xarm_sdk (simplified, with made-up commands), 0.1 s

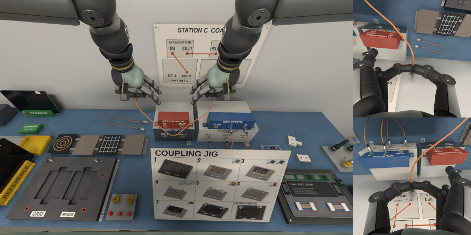R 529 -134 313, 26 0 -96, -1 100 0, 0, tips 0 -10 129, 23 77 145, 0 6 131, -23 77 145. L 528 146 311, 25 1 -97, -1 100 0, 0, tips 0 10 129, 23 -79 145, 0 -6 131, -23 -80 145. Base. Head 0 49. Camera 133 2 648, 66 0 -75, 0 -100 0
right.set_servo_cartesian([528.8, -133.8, 313.4, -180.0, 15.3, -179.3])
right.set_gripper_position(0)
right.move_thumb(0.0, -10.2, 129.4)
right.move_index(23.0, 77.2, 144.9)
right.move_middle(0.0, 6.0, 131.4)
right.move_ring(-23.0, 77.3, 145.1)
left.set_servo_cartesian([528.4, 145.8, 310.7, 179.8, 14.4, -179.5])
left.set_gripper_position(0)
left.move_thumb(0.0, 10.0, 129.0)
left.move_index(23.0, -78.7, 144.5)
left.move_middle(0.0, -6.4, 131.0)
left.move_ring(-23.0, -79.7, 144.6)
base.move(0.0, 0.0, 0.0)
head.move(0.0, 48.7)

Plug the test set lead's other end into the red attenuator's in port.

right.set_servo_cartesian([521.8, -123.5, 299.5, -180.0, 14.8, -179.3])
right.move_thumb(0.0, 0.9, 122.2)
right.move_index(23.0, 77.4, 144.8)
right.move_middle(0.0, -11.8, 119.2)
right.move_ring(-23.0, 77.8, 144.9)
left.set_servo_cartesian([523.5, 155.1, 303.1, 179.8, 13.9, -179.5])
left.move_thumb(0.0, -1.3, 121.5)
left.move_index(23.0, -78.3, 144.7)
left.move_middle(0.0, 10.7, 119.0)
left.move_ring(-23.0, -80.2, 144.4)
base.move(0.0, -0.2, 0.0)
